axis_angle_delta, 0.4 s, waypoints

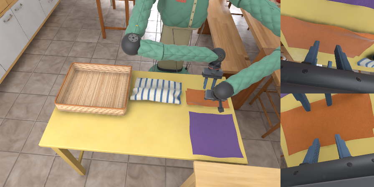R 632 174 51, 42 -2 -91, -4 -100 0, 37. L 721 173 53, -42 2 -91, -4 -100 0, 37. Base. Camera 1398 -185 943, -60 -6 -80, -11 99 1

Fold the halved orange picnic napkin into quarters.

right position: 0.6 -0.3 -2.6; rotation: -0.10 0.09 0.99 1.2; gripper: 6.1
left position: 0.7 0.1 -2.7; rotation: -0.08 0.06 1.00 1.6; gripper: 6.5
base: 0.0 0.0 0.0
